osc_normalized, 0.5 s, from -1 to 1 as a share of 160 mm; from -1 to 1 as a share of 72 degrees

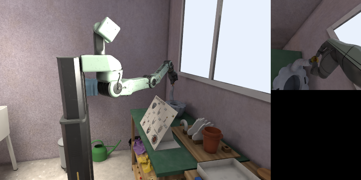R 759 562 324, 23 -4 -97, 65 75 12, 13, tips 22 34 129, 24 77 130, 8 54 76, -13 52 68. Base. Camera 35 -866 637, 21 95 -24, 98 -22 0

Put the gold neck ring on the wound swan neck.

[0.002, 0.001, -0.076, 0.000, 0.000, 0.000, 1.00, 0.000, 0.000, 0.000, 0.000, 0.000, 0.000, 0.000, 0.000, 0.000, 0.000, 0.000, 0.000, 0.000, 0.000, 0.000]
